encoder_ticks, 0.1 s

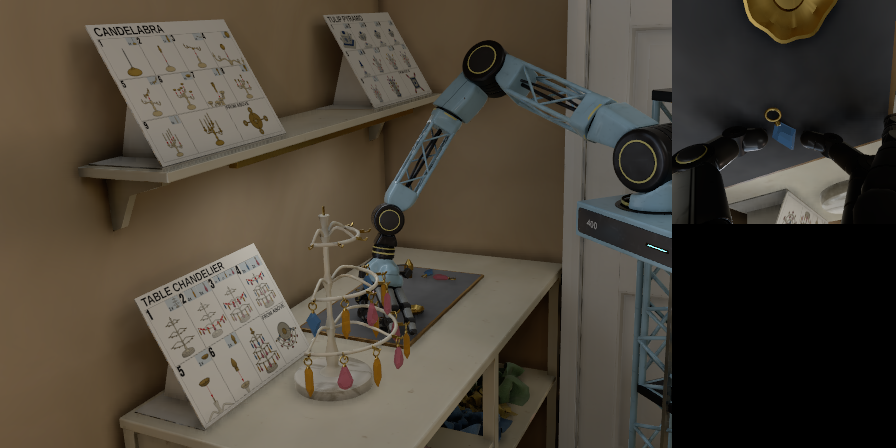R joints 75 66 35 102 -47 23 -118, 548 -452 14, 22 12 -97, -23 97 7, 39, tips 0 -32 157, 30 125 157, 0 31 160, -30 124 157. Torso joints 652. Base. Camera 1190 1318 788, -29 -92 -26, -95 31 -5
2903,2793,2446,3206,1518,2315,706,39,0,-32,157,30,125,157,0,31,160,-30,124,157,652,0,0,2048

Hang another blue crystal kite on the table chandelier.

2905,2799,2448,3203,1521,2319,703,35,0,-28,158,30,125,157,0,27,160,-30,124,157,652,0,0,2048
